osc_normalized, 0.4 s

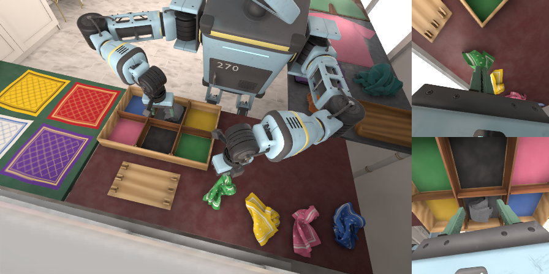R 326 -280 141, -13 1 -99, 15 -99 -3, 72. L 548 26 200, 1 0 -100, -56 83 -1, 2. Base. Camera 785 -43 793, -51 -4 -86, -22 97 9

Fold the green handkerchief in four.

[0.000, 0.000, 0.000, 0.000, 0.000, 0.000, -0.30, -0.135, 0.110, 0.322, -0.006, 0.005, -0.353, 1.00, 0.000, 0.000, 0.000]
